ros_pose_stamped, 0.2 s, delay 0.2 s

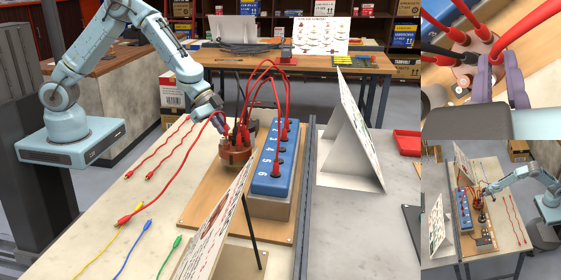R 702 -82 165, 64 -29 -71, -42 -91 0, 14. Base. Camera 943 -998 575, -27 86 -43, 96 29 -3
pose: {position: {x: 0.7020, y: -0.0820, z: 0.1646}, orientation: {x: 0.903, y: -0.197, z: 0.374, w: 0.080}}
gripper: {position: 0.0136}
base: {forward: 0.0000, left: 0.0000, turn_left: 0.000}

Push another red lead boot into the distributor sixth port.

pose: {position: {x: 0.7028, y: -0.0833, z: 0.1604}, orientation: {x: 0.903, y: -0.198, z: 0.374, w: 0.081}}
gripper: {position: 0.0000}
base: {forward: -0.0001, left: 0.0000, turn_left: 0.000}
